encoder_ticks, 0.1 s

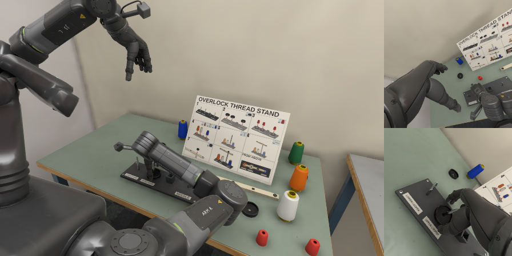R joints 83 23 -67 112 41 -93 61, 532 -14 776, 0 0 -100, 97 25 0, 70, tips 14 4 124, 24 89 125, 6 89 125, -10 40 64, -22 40 57. L joints 151 8 -81 65 -86 102 -122, 517 -6 1180, 0 0 -100, -100 0 0, 96, tips 15 12 123, 21 -106 124, 4 -106 125, -13 -107 122, -28 -104 102. Torso joints 124. Base. Camera -48 -371 1333, 84 28 -47, 32 -95 1
2995,2312,1280,3321,2518,992,2738,70,14,4,124,24,89,125,6,89,125,-10,40,64,-22,40,57,3761,2141,1122,2792,1065,3213,662,96,15,12,123,21,-106,124,4,-106,125,-13,-107,122,-28,-104,102,124,0,0,2048

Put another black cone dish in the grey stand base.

3032,2301,1313,3317,2561,954,2728,71,15,4,124,24,89,125,6,90,125,-10,40,65,-22,40,58,3761,2141,1122,2792,1065,3213,662,96,15,12,123,21,-106,124,4,-106,125,-13,-107,122,-28,-104,102,124,0,0,2048
